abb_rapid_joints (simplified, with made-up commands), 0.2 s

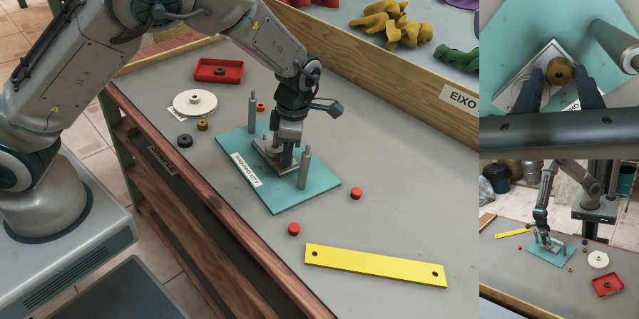R joints 50 40 33 103 -29 46 51, 524 -223 76, 1 0 -100, -81 -59 -1, 36. Torso joints 494. Base. Camera 15 -579 661, 50 51 -70, 71 -70 0
MoveAbsJ [50.0,40.0,32.9,102.6,-28.9,45.6,51.3], v10, fine, tool0;
g_MoveTo 35.8;
Set_torso [493.9];
Set_base [0.0,0.0,0.0];

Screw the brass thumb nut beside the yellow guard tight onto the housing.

MoveAbsJ [49.8,40.0,32.8,102.5,-28.8,45.6,51.7], v10, fine, tool0;
g_MoveTo 1.3;
